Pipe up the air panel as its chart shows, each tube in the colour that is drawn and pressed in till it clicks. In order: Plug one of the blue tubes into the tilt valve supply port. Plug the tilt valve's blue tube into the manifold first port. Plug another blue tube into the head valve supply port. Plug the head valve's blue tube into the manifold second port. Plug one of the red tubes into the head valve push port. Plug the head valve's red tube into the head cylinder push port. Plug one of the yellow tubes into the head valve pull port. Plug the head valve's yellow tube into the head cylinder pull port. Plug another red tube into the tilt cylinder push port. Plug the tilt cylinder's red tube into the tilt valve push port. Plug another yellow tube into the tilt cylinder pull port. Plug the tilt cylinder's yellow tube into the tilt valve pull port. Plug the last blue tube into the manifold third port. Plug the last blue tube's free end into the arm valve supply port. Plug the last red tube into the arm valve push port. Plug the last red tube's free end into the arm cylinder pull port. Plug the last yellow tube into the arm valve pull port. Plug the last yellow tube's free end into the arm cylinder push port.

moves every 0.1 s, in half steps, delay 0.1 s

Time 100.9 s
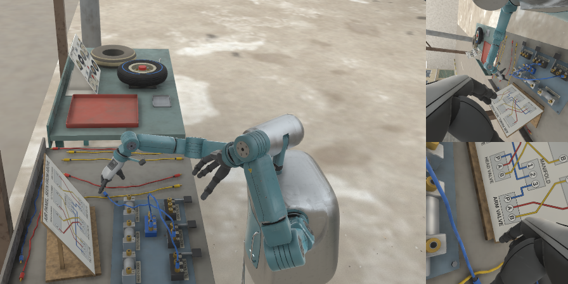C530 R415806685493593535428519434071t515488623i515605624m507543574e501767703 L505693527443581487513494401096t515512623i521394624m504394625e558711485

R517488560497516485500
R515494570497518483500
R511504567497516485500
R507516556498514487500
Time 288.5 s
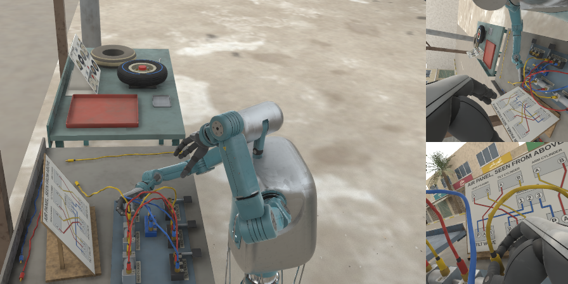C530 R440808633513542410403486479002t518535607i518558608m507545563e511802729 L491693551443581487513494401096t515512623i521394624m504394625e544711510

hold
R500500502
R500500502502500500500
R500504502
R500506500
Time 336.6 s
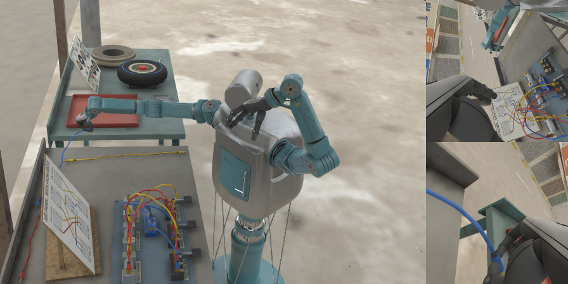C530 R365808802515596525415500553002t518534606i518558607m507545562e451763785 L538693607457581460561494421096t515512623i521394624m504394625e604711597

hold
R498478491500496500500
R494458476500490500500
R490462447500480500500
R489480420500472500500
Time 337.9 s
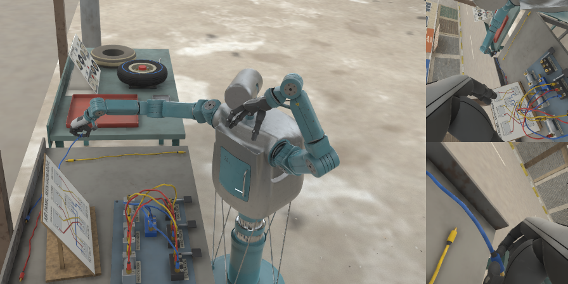C530 R364801774503595530401500510002t518535606i518559608m507545562e453764788 L538693607457581460561494421096t515512623i521394624m504394625e604711597

hold
hold
hold
hold
B500505495
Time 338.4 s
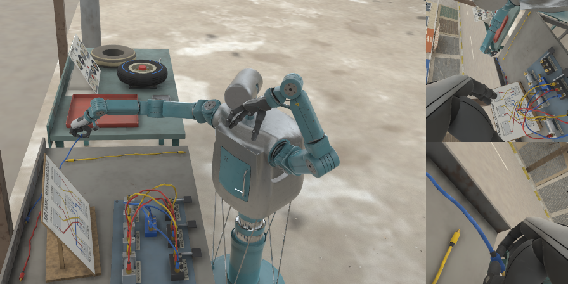C530 R364801773502596529400500508002t518535606i518559608m507545562e453765788 L538693607457581460561494421096t515512623i521394624m504394625e604711597

B499514484
B499524473
B499533462
B499541453
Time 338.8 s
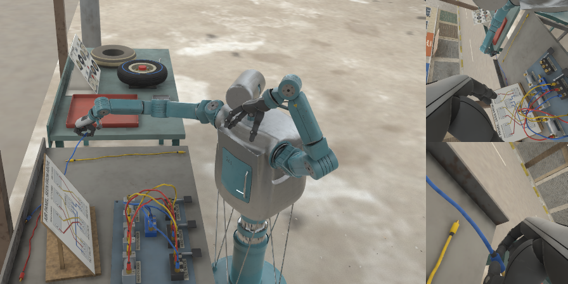C530 R370802778504596529401500513002t518535606i518559608m507545562e460765789 L536693604455581462557494418096t515512623i521394624m504394625e602711591

B500549445
B500555438
B500560432
B501563427
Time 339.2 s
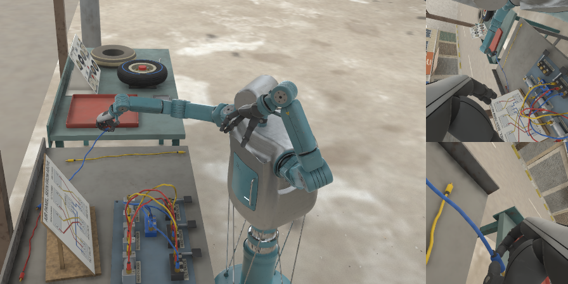C530 R396801794509596528404500529002t518535606i518559608m507545562e485765790 L530693595450581470543494410096t515512623i521394624m504394625e593711571

Rt501508496i501493497 B501565425
B501566424
B501565425
B501563428
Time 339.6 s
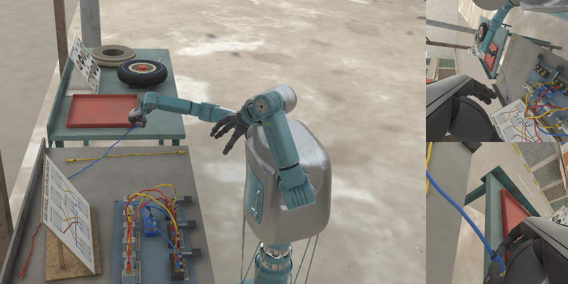C530 R434801809515596525414500551002t518535606i518559608m507545562e520765784 L518693584444581483520494402096t515512623i521394624m504394625e574711546

B500559432
B500554438
B500548445
B499541453
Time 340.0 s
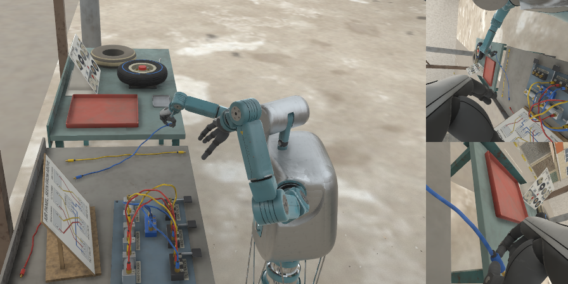C530 R471801814520596521426500568002t518535606i518559608m507545562e550765772 L506693576442581495499494400096t515512623i521394624m504394625e552711528

B499533462
B499524472
B500514484
B500505494
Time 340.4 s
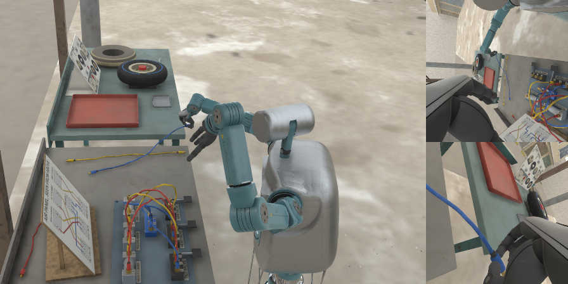C530 R493801813522596519435500576002t518535606i518559608m507545562e566765762 L498693573442581503487494401096t515512623i521394624m504394625e538711519

hold
hold
hold
hold
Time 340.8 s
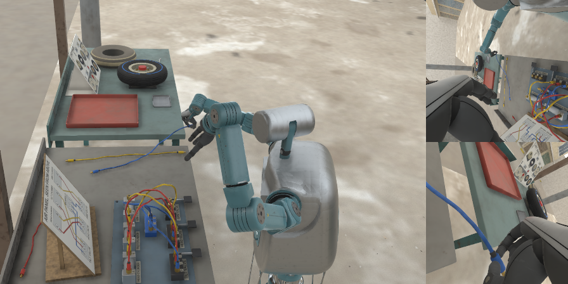C530 R495801814522596518436500577002t518535606i518559608m507545562e567765761 L497693574442581503486494401096t515512623i521394624m504394625e537711519

hold
hold
R495512493
R491524486500498500500
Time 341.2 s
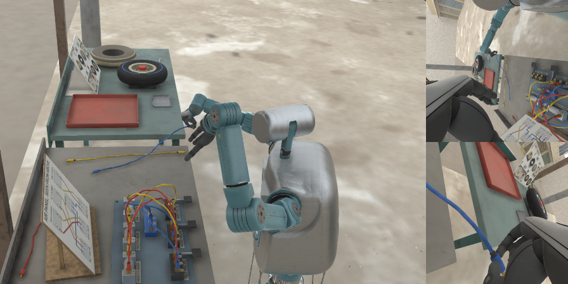C530 R494802814522596518436500577002t518535606i518559608m507545562e567765761 L497693573442581503486494401096t515512623i521394624m504394625e537711519

R487532491
R490530500
R494520501
hold
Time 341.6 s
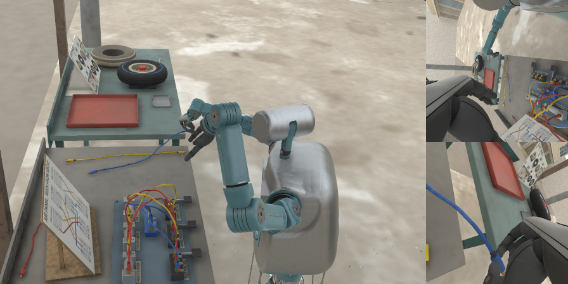C530 R492808812522596519436500576002t518535606i518559608m507545562e566767760 L497693573442581503486494401096t515512623i521394624m504394625e537711519

hold
hold
R496482487497498504500
R490464469492496509500
R484458444487494514500
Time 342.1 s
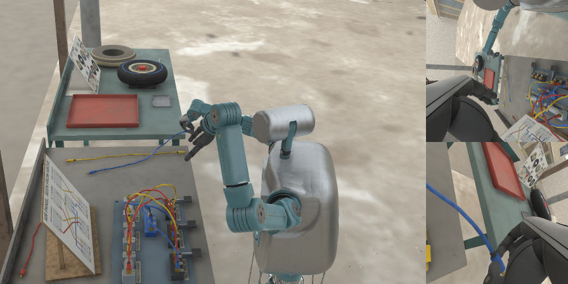C530 R491806810520596517435500576002t518535606i518559608m507545562e567766760 L497693573442581503486494401096t515512623i521394624m504394625e537711519

R483464421485494515500
R481474407485494515500t502509496i502492496
R483482401485494515500t502511495i502490495
R481486399483494513500t502512494i502488494
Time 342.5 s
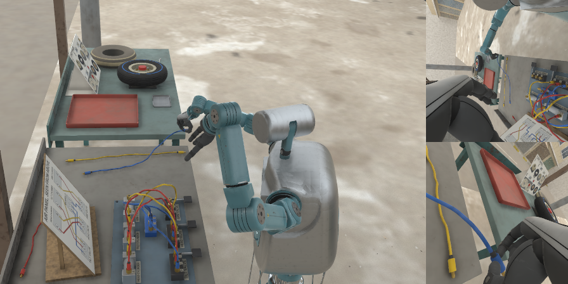C530 R488799795510599510432500573002t518535606i518559608m507545562e570766762 L497693573442581503486494401096t515512623i521394624m504394625e537711519

R481488399483492513500t502514493i502487493
R481492399483492515500t502516491i503486491e508502502
R483494399480492517500t502517490i503484490e506502501
R483496399479492516500e504508499
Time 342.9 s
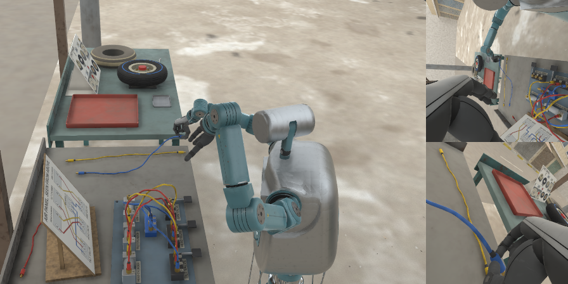C530 R483797773499600499428500569001t518535606i518558608m507545562e572767762 L497693573442581503486494401096t515512623i521394624m504394625e537711519

R483500399477490516500e502510498
R485502399476488518500t502515491i502486491e503516496
R485502399474488519500t502513493i501488493e503518496
R487502402472488519500t502512494e505516497
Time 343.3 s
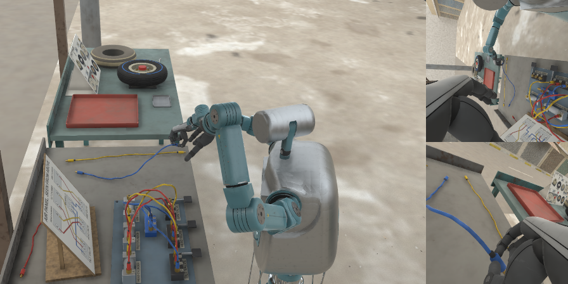C530 R480796751488598483423502564001t517535606i519558608m507545562e573769762 L497693573442581503486494401096t515512623i521394624m504394625e537711519

R486506404470486519500t502509495i502491495
R487508408470486519500t502508496i501492496
R489508412470486519500t501507496i500493496
R489508412470486519500
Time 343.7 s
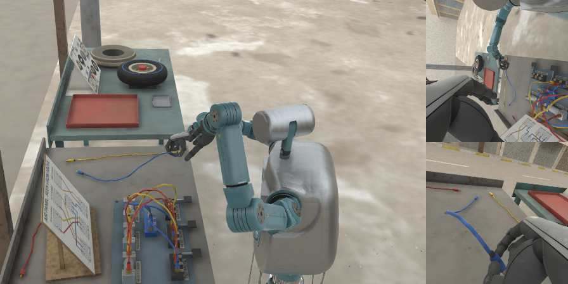C530 R476797729477589461417503556001t518535606i519558608m507545562e574773760 L497693573442581503486494401096t515512623i521394624m504394625e537711519

R487510410470486519500t501509496i501492496
R484512405472486519500t501508496i501493496
R482512403472486517500t501509496i501492496
R481512400475486515500
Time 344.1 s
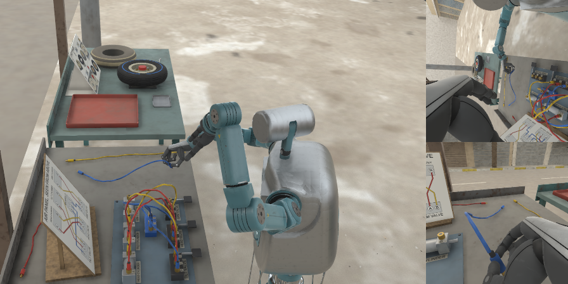C530 R473799709471575441411503546002t518535606i519558608m507545562e573782757 L497693573442581503486494401096t515512623i521394624m504394625e537711519

R479514400477488514500
R477512400481490513500t501508496i501493496
R477514400484492509500t501509496i502492496
R472512401487494506500t501508496i502493496
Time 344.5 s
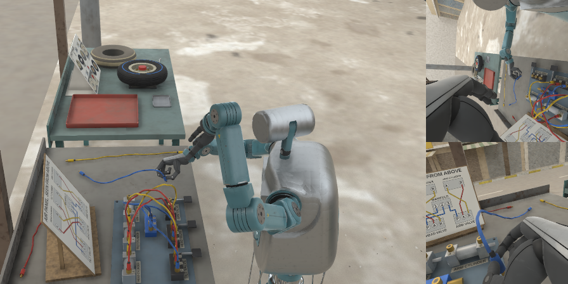C530 R469801687471561426407501537002t518535606i518558608m507545562e567793748 L497693573442581503486494401096t515512623i521394624m504394625e537711519

R470514401489494504500i501493496e455538438
R472516405491494504500t501509496i501492496e457532437
R472518411491496504500e464530436
R478522422493496505500t501511495i502491495
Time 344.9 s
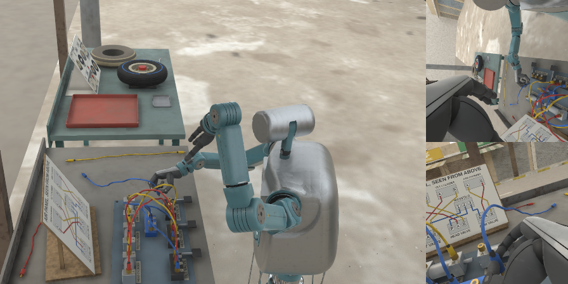C530 R463804665473553420405501533002t519535606i518558608m507545562e557802734 L497693573442581503486494401096t515512623i521394624m504394625e537711519

R482526437493496503500t500508496i501493496
R488530459496498501500t500510495i501491495
R492528476496498501500t500508496i501493496
R498518489t500509495i502492496
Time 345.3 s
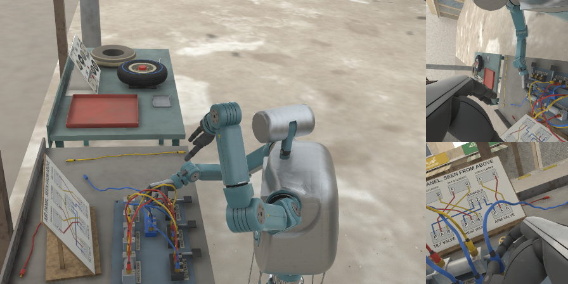C530 R459809652474549417405500530002t519535606i518558608m507545562e553807724 L497693573442581503486494401096t515512623i521394624m504394625e537711519

R500508498t500508496i501493496
hold
hold
Ri502492496
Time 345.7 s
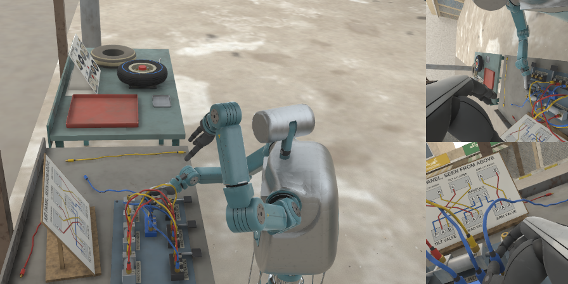C530 R459811650474548416404500530002t519535606i518558608m507545562e554808723 L497693573442581503486494401096t515512623i521394624m504394625e537711519

hold
R500500502
hold
Rt500509495
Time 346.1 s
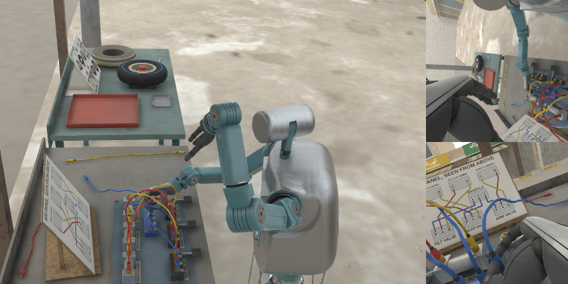C530 R459811650474548416404500530002t519535606i519558608m507545562e554808723 L497693573442581503486494401096t515512623i521394624m504394625e537711519

Rt500508496
Rt500509495
Rt500508496
hold
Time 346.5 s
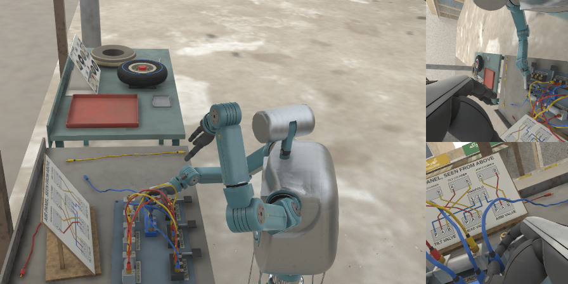C530 R459811651474548416404500530002t518535606i519558608m507545562e554808723 L497693573442581503486494401096t515512623i521394624m504394625e537711519

hold
hold
hold
hold
hold
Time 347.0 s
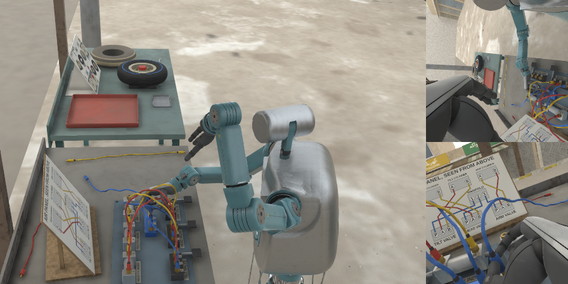C530 R459811651474548416404500530002t518535606i519558608m507545562e554808723 L497693573442581503486494401096t515512623i521394624m504394625e537711519

hold
hold
hold
hold
hold
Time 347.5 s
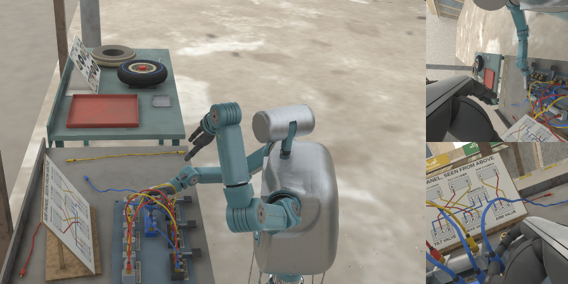C530 R459811651474548416404500530002t518535606i519558608m507545562e554808723 L497693573442581503486494401096t515512623i521394624m504394625e537711519

hold
hold
hold
hold
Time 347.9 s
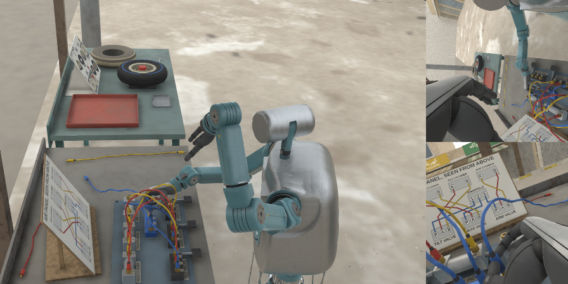C530 R459811651474548416404500530002t518535606i519558608m507545562e554808723 L497693573442581503486494401096t515512623i521394624m504394625e537711519

hold
hold
hold
hold
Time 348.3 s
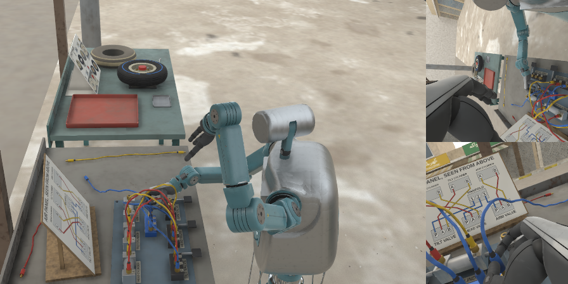C530 R459811651474548416404500530002t518535606i519558608m507545562e554808723 L497693573442581503486494401096t515512623i521394624m504394625e537711519

hold
hold
hold
R496508499494500511500
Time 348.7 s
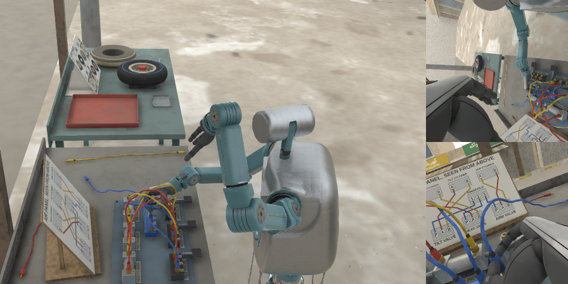C530 R459811651474548416404500530002t518535606i519558608m507545562e554808723 L497693573442581503486494401096t515512623i521394624m504394625e537711519

R492516498488498518500t502508496
R494514499491498515500
hold
hold
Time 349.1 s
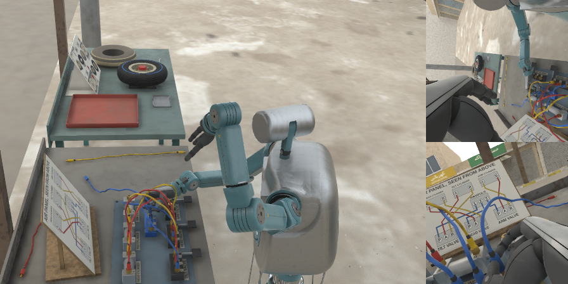C530 R458813650471541413404493529002t519535606i519558608m507545562e556809722 L497693573442581503486494401096t515512623i521394624m504394625e537711519

hold
hold
hold
hold
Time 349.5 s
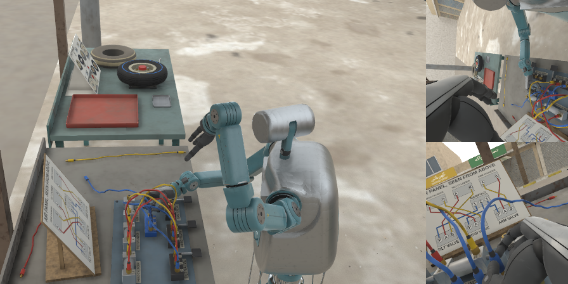C530 R458813650471541413404493529002t519535606i519558608m507545562e556809722 L497693573442581503486494401096t515512623i521394624m504394625e537711519

hold
hold
hold
hold
hold
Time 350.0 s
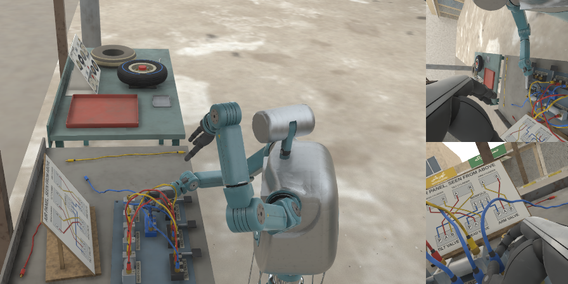C530 R458813650471541413404493529002t519535606i519558608m507545562e556809722 L497693573442581503486494401096t515512623i521394624m504394625e537711519

hold
hold
hold
hold
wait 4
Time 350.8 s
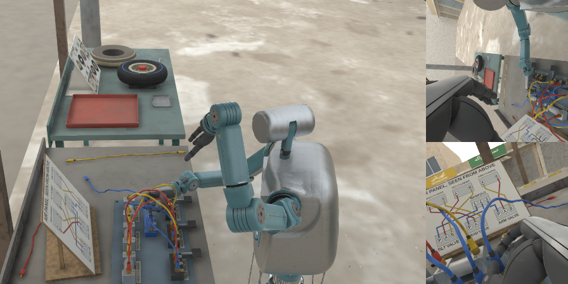C530 R458813650471541413404493529002t519535606i519558608m507545562e556809722 L497693573442581503486494401096t515512623i521394624m504394625e537711519

hold
hold
hold
hold
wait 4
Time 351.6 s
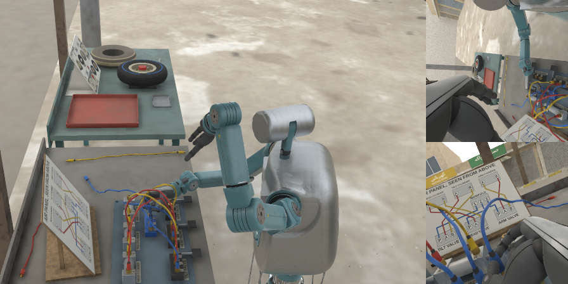C530 R458813650471541413404493529002t519535606i519558608m507545562e556809722 L497693573442581503486494401096t515512623i521394624m504394625e537711519

R500500500500500502500
R500500500501500506500
R502504500502500511500
R502506500
R500508500
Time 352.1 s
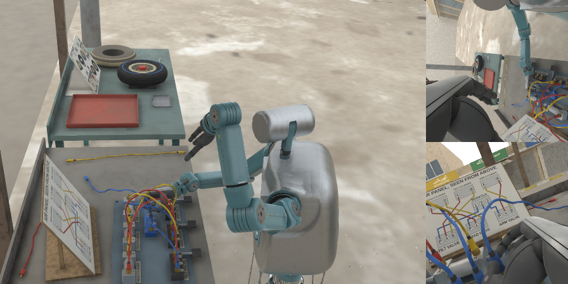C530 R458813650469540414405489529002t519535606i519558608m507545562e557810722 L497693573442581503486494401096t515512623i521394624m504394625e537711519

R498508500
R500508500
hold
R500504500t499508496
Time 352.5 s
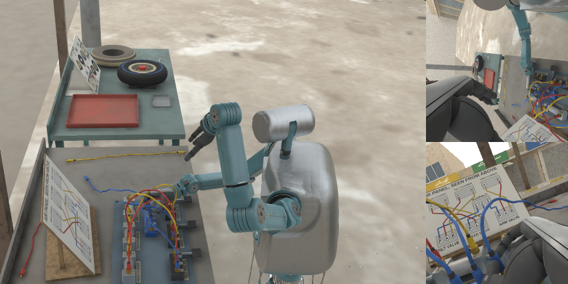C530 R458815650469540414405488529002t520535606i519558608m507545562e557810722 L497693573442581503486494401096t515512623i521394624m504394625e537711519

Rt499510495i501490495
Rt499512493i501488493
Rt500514492i502487492
Rt501515491i503486491
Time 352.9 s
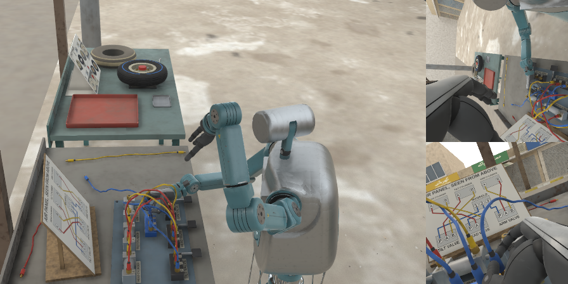C530 R458815650469540414405488529002t519535606i518558608m507545562e557810722 L497693573442581503486494401096t515512623i521394624m504394625e537711519

Rt501517490i504484490
Rt501518489i504484489
R502504502502500500500
R503506505502500502500
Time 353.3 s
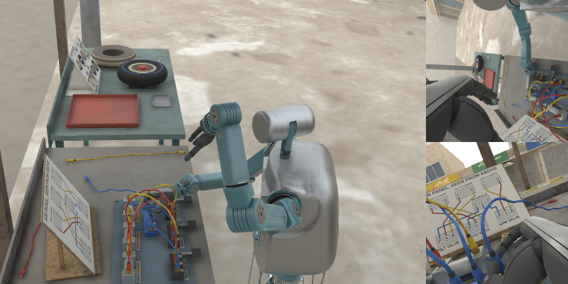C530 R457815650469540414405488529001t519535606i518558608m507545562e557810722 L497693573442581503486494401096t515512623i521394624m504394625e537711519

R503508505501500504500
R503512505501500504500
R504514503503500505500
R504518503503500507500
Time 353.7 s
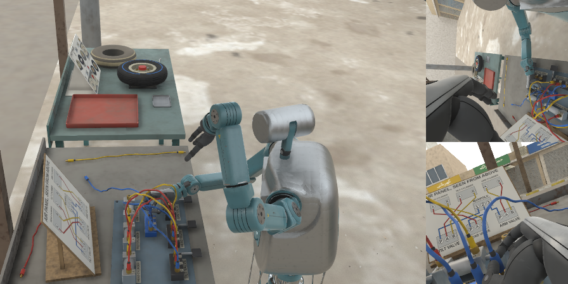C530 R458815650468539414405485528001t519535606i518558607m507545562e558811722 L497693573442581503486494401096t515512623i521394624m504394625e537711519

R504520503505500507500
R504522503505500507500
R504526501503500505500
R504530501504500503500
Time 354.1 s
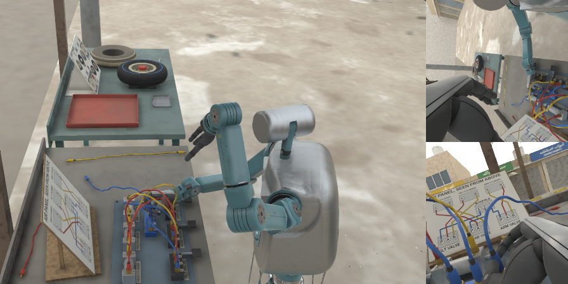C530 R458816651465539414407478528001t521536606i518558607m507545562e559811722 L497693573442581503486494401096t515512623i521394624m504394625e537711519

R504532503t498516490
R502530502
R498500500500500500500
R500498500498500500500
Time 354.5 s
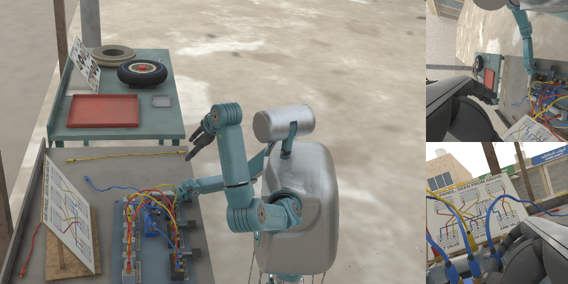C530 R458818651465540415407476527001t522537606i518559607m507545562e560812721 L497693573441581503486494401096t515512623i521394624m504394625e537711519

hold
Rt499517489
hold
hold
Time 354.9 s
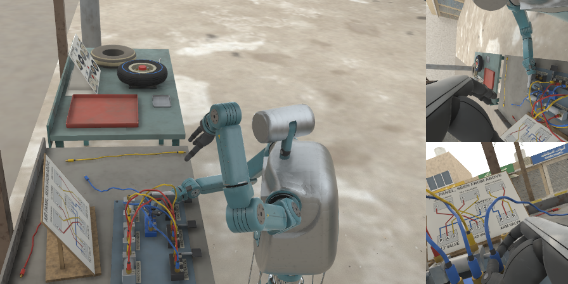C530 R458817651465540415407476527001t521536606i518559607m507545562e560812721 L497693573442581503486494401096t515512623i521394624m504394625e537711519

hold
Rt499515490i503484491
R502498500t499507496i501492496
Rt500499500i500499500
Ri500501500
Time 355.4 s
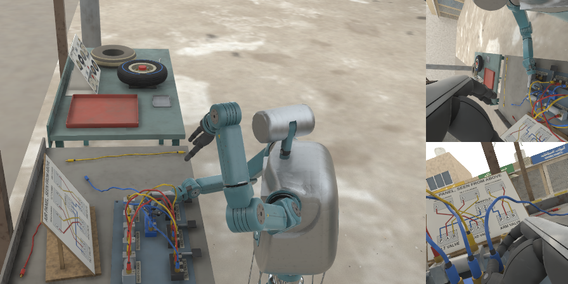C530 R458817651465539415407476528001t521536606i518559608m507545562e560812721 L497693573442581503486494401096t515512623i521394624m504394625e537711519

R502500500t500498500i500502500
Rt500498500i500502499
Rt500496500i499503499
Rt498493500i499506499m500499505
Ri499506500m500498507
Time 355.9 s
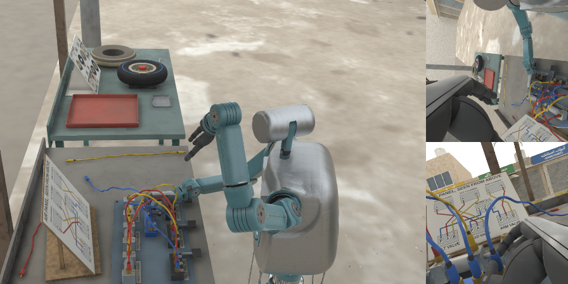C530 R458817651465539415407476527006t521533606i518563607m507545562e560812721 L497693573442581503486494401096t515512623i521394624m504394625e537711519

Rt497496500i499503500m500499508
Rm500500506
Ri500499500m500500505
hold
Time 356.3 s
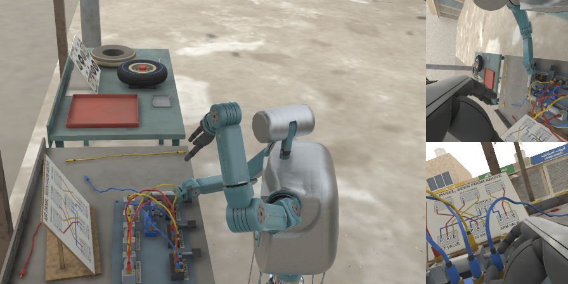C530 R458817651465539415407476527013t518527606i517568607m507544571e560812721 L497693573442581503486494401096t515512623i521394624m504394625e537711519

R505488515500500498500
R513472537505500497500
R512454553516500493500
R505440556531500490500
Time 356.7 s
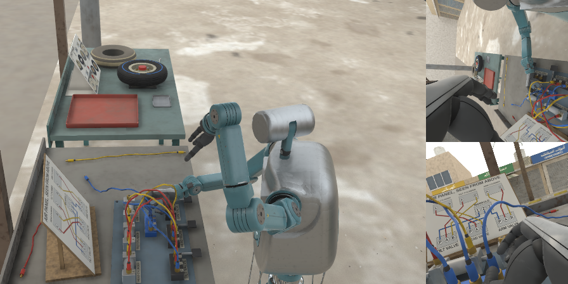C530 R460814654465541416407477527013t518527606i517567607m507543574e561810725 L497693573442581503486494401096t515512623i521394624m504394625e537711519

R494442550542498486500
R486454542546498483500
R481468543546498483500
R482476550546498484500
